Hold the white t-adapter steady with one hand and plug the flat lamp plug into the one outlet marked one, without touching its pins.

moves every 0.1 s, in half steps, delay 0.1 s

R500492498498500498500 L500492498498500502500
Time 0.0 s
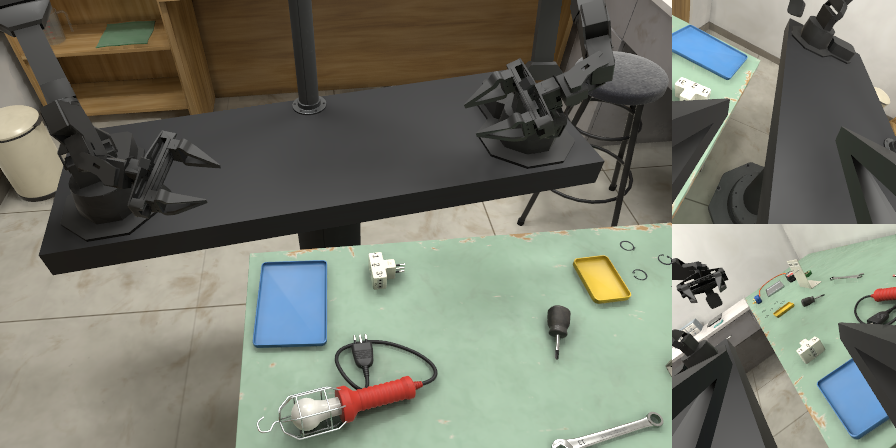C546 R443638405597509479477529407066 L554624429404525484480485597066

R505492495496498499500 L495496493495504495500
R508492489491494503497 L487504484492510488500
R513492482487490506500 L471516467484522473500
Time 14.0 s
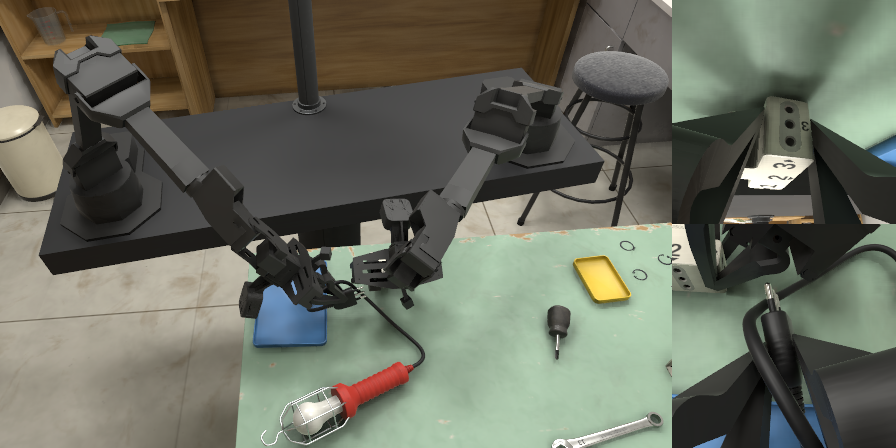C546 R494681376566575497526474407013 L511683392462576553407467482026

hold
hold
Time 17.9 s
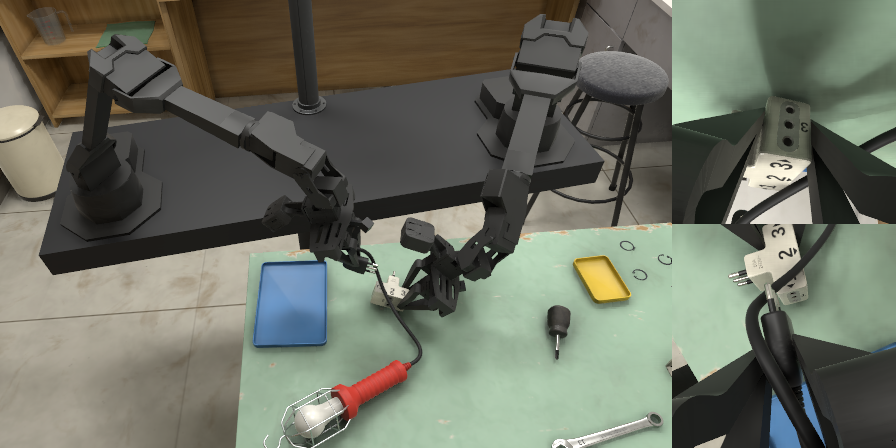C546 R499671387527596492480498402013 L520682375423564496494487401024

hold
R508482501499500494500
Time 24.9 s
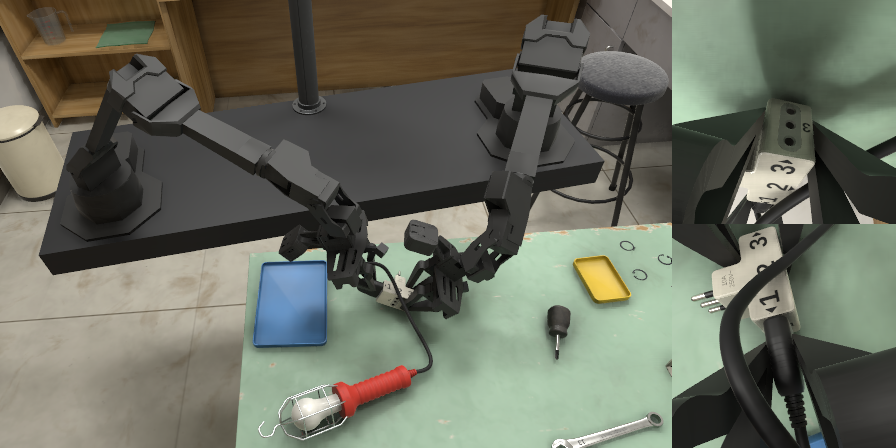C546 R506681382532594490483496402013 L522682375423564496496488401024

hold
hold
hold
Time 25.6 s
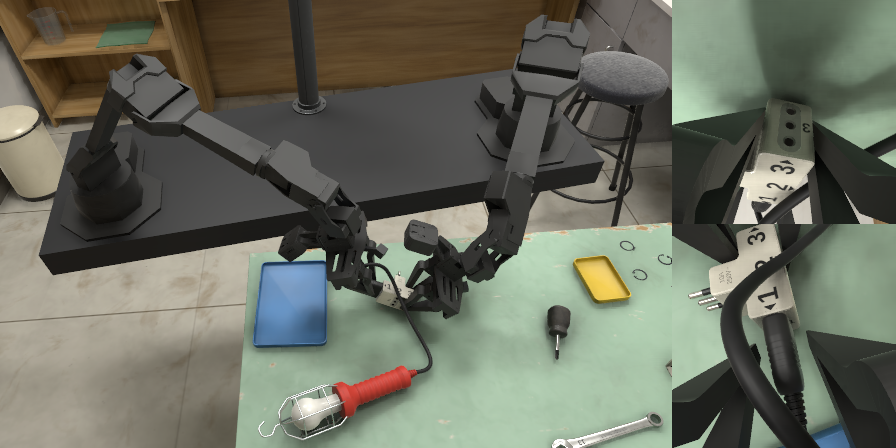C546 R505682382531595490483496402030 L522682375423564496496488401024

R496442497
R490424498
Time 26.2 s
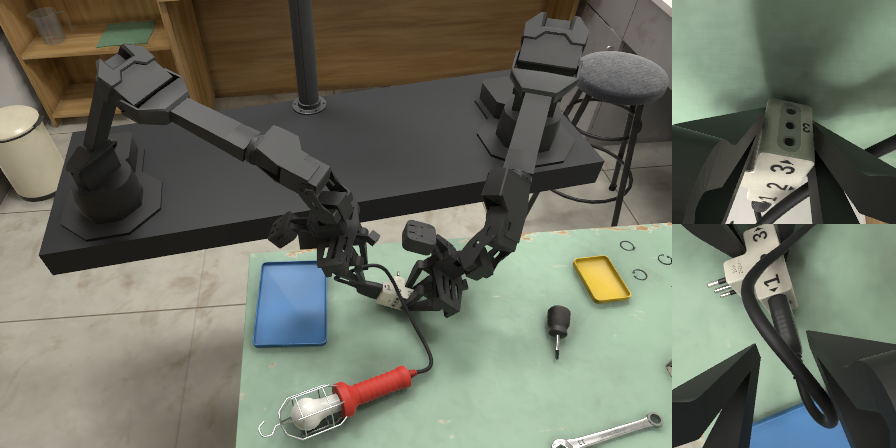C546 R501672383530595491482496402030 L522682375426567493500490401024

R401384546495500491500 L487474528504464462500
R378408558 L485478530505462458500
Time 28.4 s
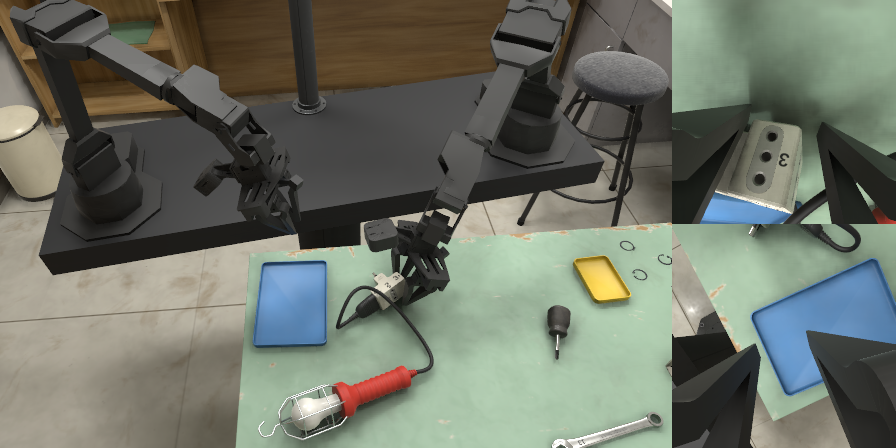C546 R474657396531595490482496402030 L521687383457589484530497405042

L540402517
L545384524
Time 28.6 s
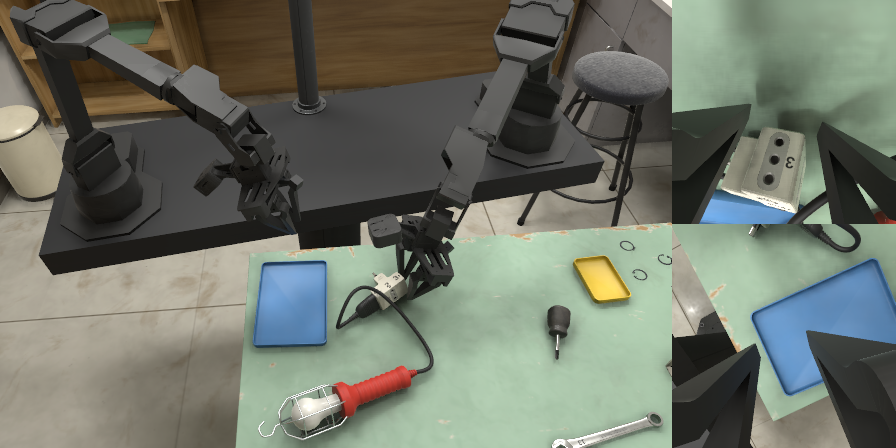C546 R474657396531595490482496402030 L523685385458590486529498404042

L547382536
L547388547
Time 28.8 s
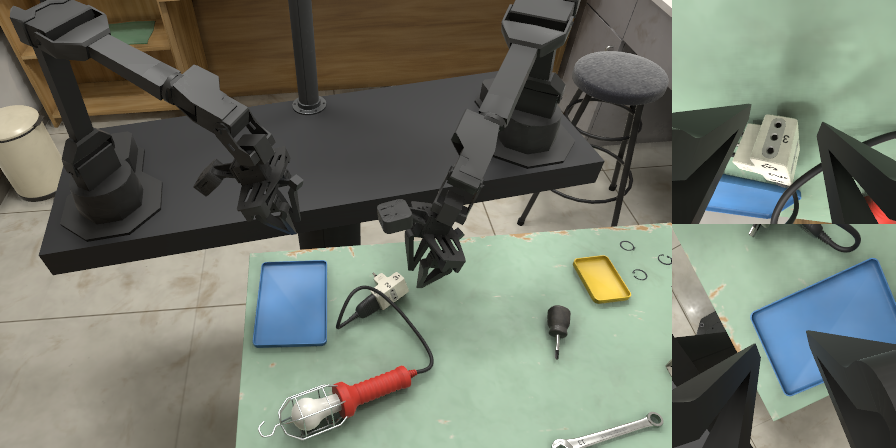C546 R474657396531595490482496402030 L526679387458589485529498404042

L539404545
L530422536
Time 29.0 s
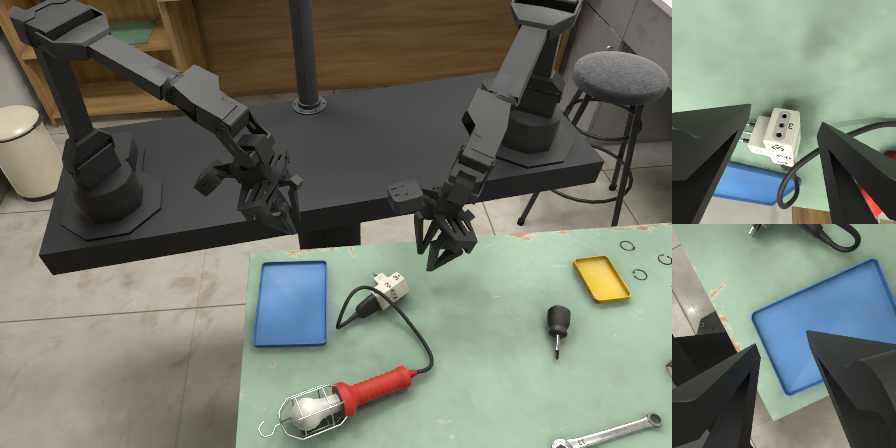C546 R474657396531595490482496402030 L530672390457589485529498404042

L519444521
hold
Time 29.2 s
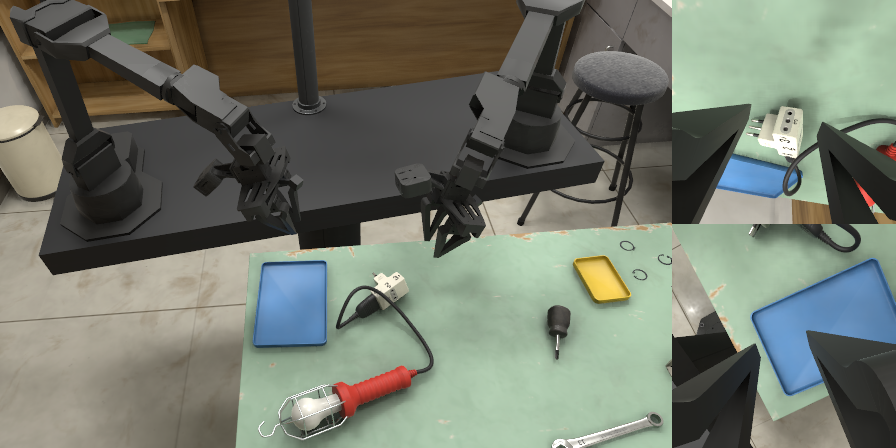C546 R474657396531595490482496402030 L533666394457589485529498404042

hold
hold
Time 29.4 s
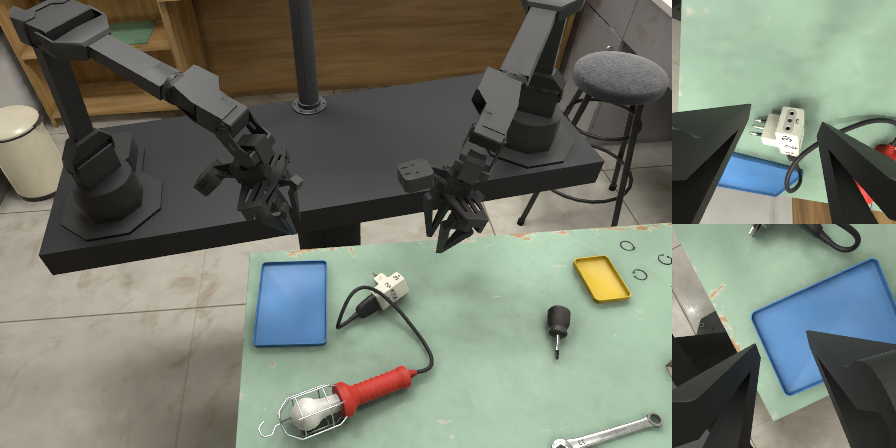C546 R474657396531595490482496402030 L534665395457589485529498404042

hold
hold
hold
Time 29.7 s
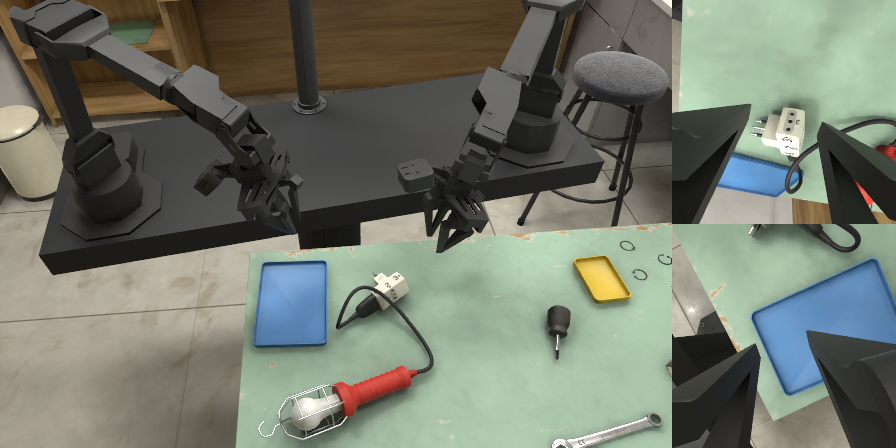C546 R474657396531595490482496402030 L534665395457589485529498404042

hold
hold
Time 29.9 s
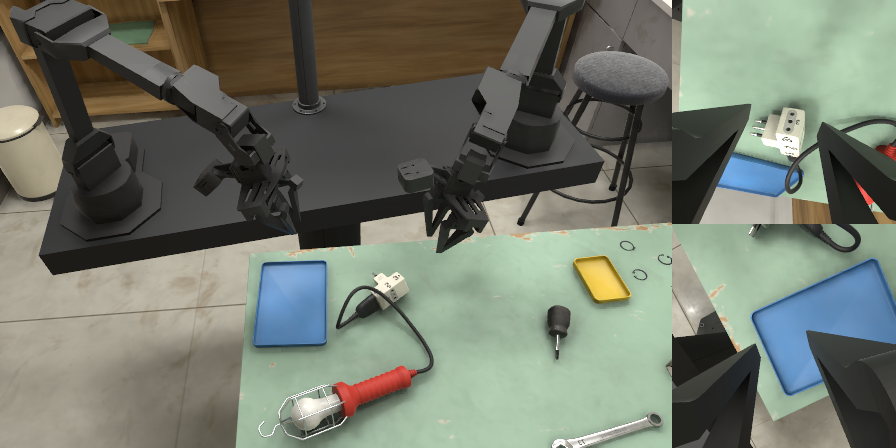C546 R474657396531595490482496402030 L534665395457589485529498404042

hold
hold
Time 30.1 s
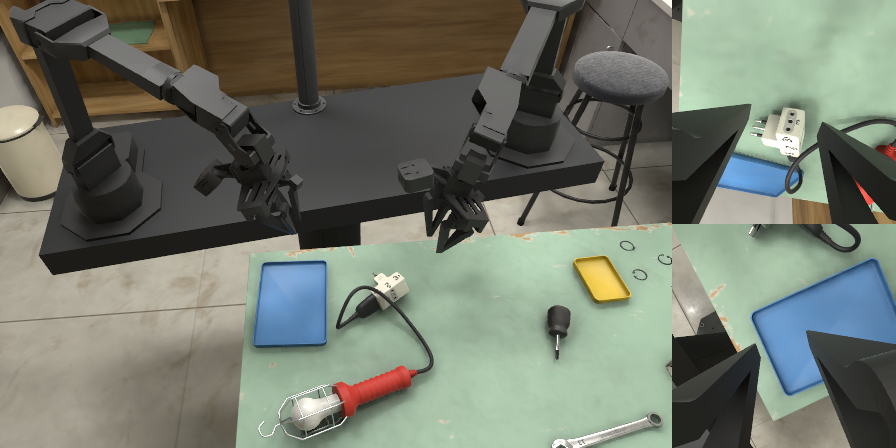C546 R474657396531595490482496402030 L534665395457589485529498404042

hold
hold
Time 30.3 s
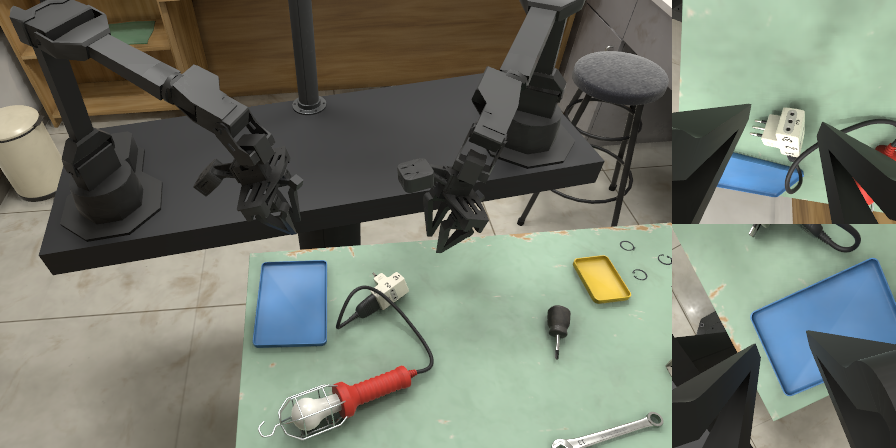C546 R474657396531595490482496402030 L534665395457589485529498404042

hold
hold
hold
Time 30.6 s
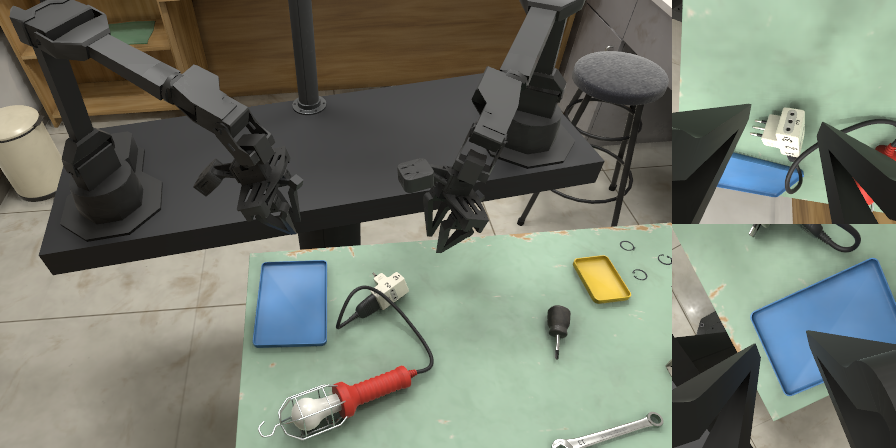C546 R474657396531595490482496402030 L534665395457589485529498404042

done
